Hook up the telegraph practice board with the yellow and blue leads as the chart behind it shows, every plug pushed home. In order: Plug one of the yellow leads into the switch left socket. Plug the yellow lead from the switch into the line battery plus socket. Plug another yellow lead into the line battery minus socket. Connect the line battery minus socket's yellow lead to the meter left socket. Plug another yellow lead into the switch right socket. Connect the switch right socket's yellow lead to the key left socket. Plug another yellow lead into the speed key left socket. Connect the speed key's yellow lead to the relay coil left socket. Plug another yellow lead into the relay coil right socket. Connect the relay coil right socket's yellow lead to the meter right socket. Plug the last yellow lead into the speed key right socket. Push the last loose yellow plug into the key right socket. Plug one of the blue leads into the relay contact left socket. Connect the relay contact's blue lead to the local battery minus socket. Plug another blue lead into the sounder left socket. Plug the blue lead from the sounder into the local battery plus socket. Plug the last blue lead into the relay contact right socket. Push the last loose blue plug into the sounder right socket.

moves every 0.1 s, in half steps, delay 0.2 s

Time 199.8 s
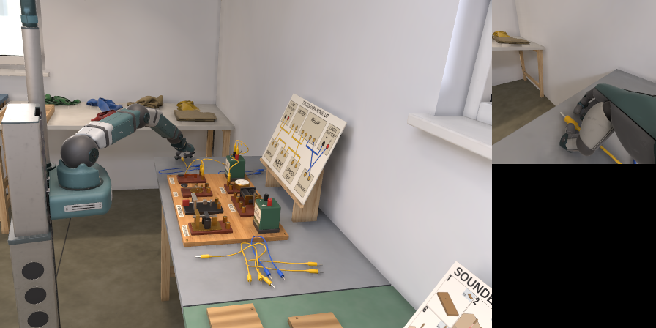C519 R433688786470586541579498561013t518527606i517567608m506543574e402607669

hold
hold
R500500500t499499500
hold
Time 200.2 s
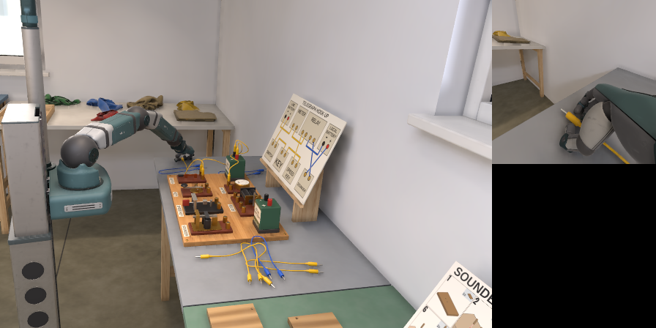C519 R433691786470586542579498561013t518527606i517567608m506543574e402609669

Rt500505500i501495500
Rt500505500
Ri500495500
Rt500502500i500496500
hold
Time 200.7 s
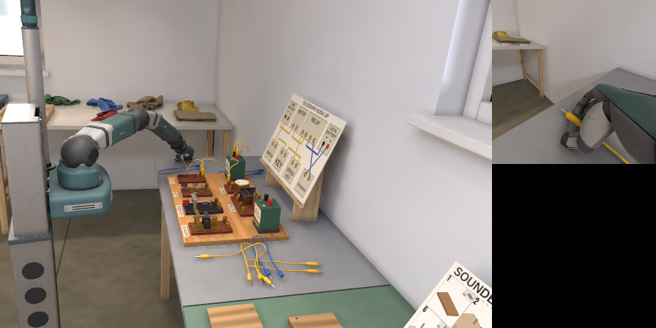C519 R433691786470586542579498561008t518531606i518563608m506543574e402609669

Rt500502500
Rt500500499i501497498
Rt500505498i501493497m500500497
hold
